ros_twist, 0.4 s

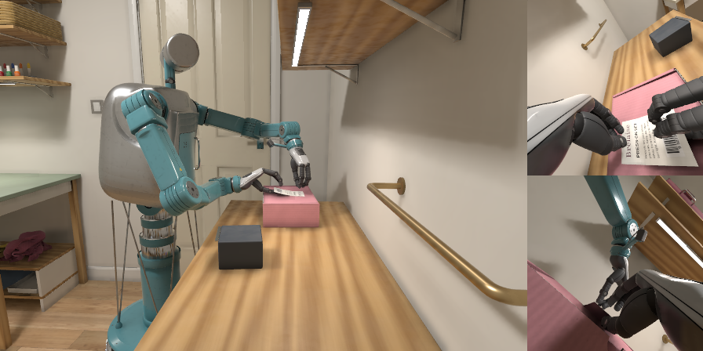R 494 -44 111, 88 1 -48, 48 1 88, 21, tips 15 29 124, 21 65 126, 4 65 125. L 577 -41 123, -2 3 -100, -53 85 3, 4, tips 15 -37 125, 21 -56 125, 4 -56 125. Base. Camera 518 -1210 378, -6 98 -19, 100 6 0

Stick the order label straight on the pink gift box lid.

right_twist: {linear: {x: 0.000, y: -0.002, z: 0.000}, angular: {x: 0.00, y: 0.00, z: 0.02}}
right_gripper: {position: 0.021}
right_thumb: {thumb_x: -0.002, thumb_y: 0.000, thumb_z: 0.002}
right_index: {index_x: 0.000, index_y: 0.000, index_z: 0.000}
right_middle: {middle_x: 0.000, middle_y: 0.000, middle_z: 0.000}
left_twist: {linear: {x: -0.007, y: 0.002, z: -0.011}, angular: {x: 0.00, y: 0.00, z: 0.00}}
left_gripper: {position: 0.004}
left_thumb: {thumb_x: 0.000, thumb_y: 0.000, thumb_z: 0.000}
left_index: {index_x: 0.000, index_y: 0.000, index_z: 0.000}
left_middle: {middle_x: 0.000, middle_y: 0.000, middle_z: 0.000}
cmd_vel: {linear: {x: 0.000, y: 0.000}, angular: {z: 0.000}}
